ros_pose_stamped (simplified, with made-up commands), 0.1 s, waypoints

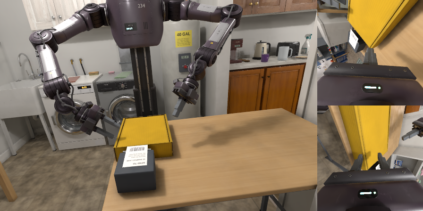R 504 -145 99, 5 79 -61, 4 60 80, 45. L 511 116 145, 41 -56 -72, -28 67 -68, 0. Base. Camera 1169 -1 436, -93 7 -35, 10 99 -8
right_pose: {position: {x: 0.5040, y: -0.1446, z: 0.0990}, orientation: {x: 0.031, y: 0.896, z: 0.444, w: 0.013}}
right_gripper: {position: 0.0453}
left_pose: {position: {x: 0.5110, y: 0.1155, z: 0.1447}, orientation: {x: -0.213, y: 0.903, z: -0.343, w: 0.146}}
left_gripper: {position: 0.0000}
base: {forward: 0.0000, left: 0.0000, turn_left: 0.000}

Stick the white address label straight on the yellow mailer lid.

right_pose: {position: {x: 0.5259, y: -0.1469, z: 0.1070}, orientation: {x: 0.028, y: 0.868, z: 0.495, w: 0.018}}
left_pose: {position: {x: 0.5103, y: 0.1159, z: 0.1449}, orientation: {x: -0.208, y: 0.903, z: -0.346, w: 0.147}}
left_gripper: {position: 0.0004}
base: {forward: 0.0000, left: -0.0001, turn_left: 0.000}
